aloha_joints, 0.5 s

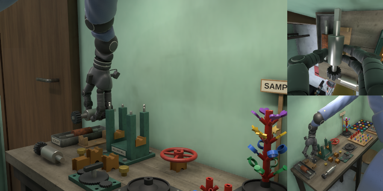R joints 131 10 -124 108 -30 31 -82, 663 186 940, -6 34 -94, 17 -92 -35, 33, tips 0 -28 176, 15 27 178, -15 27 178. Torso joints 500. Camera 226 -844 1172, 53 83 -15, 84 -54 -1
[2.291, 0.177, -2.158, 1.880, -0.529, 0.533, -1.439, 0.21, 0.000, -0.028, 0.176, 0.015, 0.027, 0.178, -0.015, 0.027, 0.178, 0.500]

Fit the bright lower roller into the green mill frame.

[2.382, 0.212, -2.112, 1.854, -0.615, 0.649, -1.295, 0.12, 0.000, 0.005, 0.161, 0.015, 0.001, 0.168, -0.015, 0.001, 0.168, 0.500]
